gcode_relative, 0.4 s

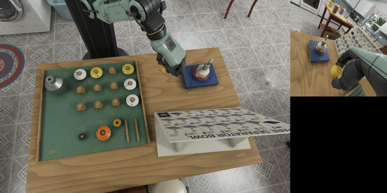R 500 351 153, 0 -1 -100, 69 72 0, 50, tips 19 21 149, 31 89 150, 8 90 150, -13 51 67. Base. Camera 821 172 707, -34 11 -94, 15 99 6

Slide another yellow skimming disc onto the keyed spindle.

G91 G1 X-1.2 Y71.3 Z23.8 A0.1 B0.2 C16.2 S34.9
